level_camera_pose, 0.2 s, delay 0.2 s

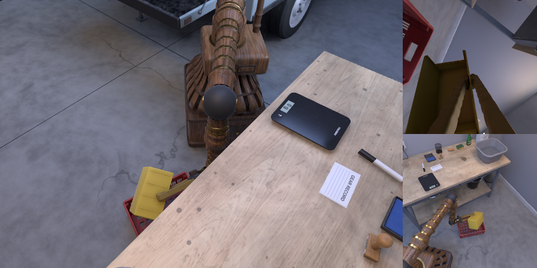R -182 1192 575, -82 -16 -55, 44 -79 -43, 2. Camera 1587, 1 78 63, 100 -1 0
R454798394418484445544421457002

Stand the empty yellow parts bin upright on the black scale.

R455773397412486455530409470000
